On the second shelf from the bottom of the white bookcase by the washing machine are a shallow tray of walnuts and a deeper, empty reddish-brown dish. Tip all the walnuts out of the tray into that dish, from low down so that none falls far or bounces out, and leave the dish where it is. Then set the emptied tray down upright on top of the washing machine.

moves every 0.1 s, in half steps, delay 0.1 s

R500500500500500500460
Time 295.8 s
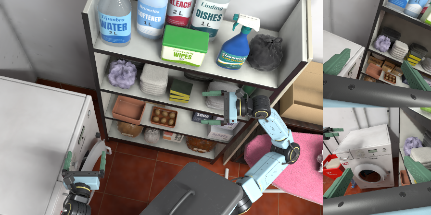C563 R568762384405531509509499600110e666799355 L462770337502522598599490501110e425805238

R500490497501498504460
R499474496502494514460
R497460491505490523460
R498448489505488528460
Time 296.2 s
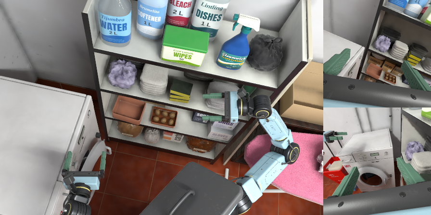C563 R568758383403524507507498600074e666800355 L462770337502522598600490501110e425805238

R495440486506486533460
R492438486505486534462
R492436486505488534500
R490436487506490536500
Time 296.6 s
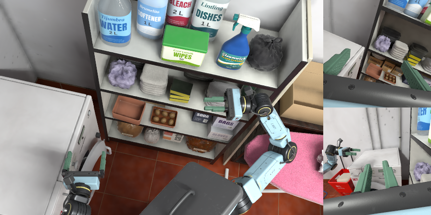C563 R567745380400500497497494600017e664802356 L462770337502522598600490501110e425805238

R485436487505490537500
R479436489503492538500
R471436492503496538500
R463438496502498537500
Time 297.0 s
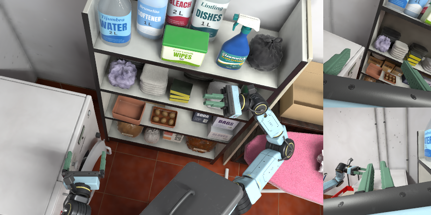C563 R563731378404472491494490599015e661801359 L462770337501522598600490501110e425805238

R452442504499500537500
R440446509497502538500
R429456518496504537500
R417466529493508537500
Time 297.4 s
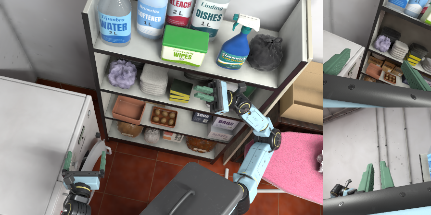C563 R551719379416447492498489599015e650802369 L462770337501522598600490501110e425805238

R410484538492510535500
R411506545491512531500
R418530553488514528500
R428550554487518524500
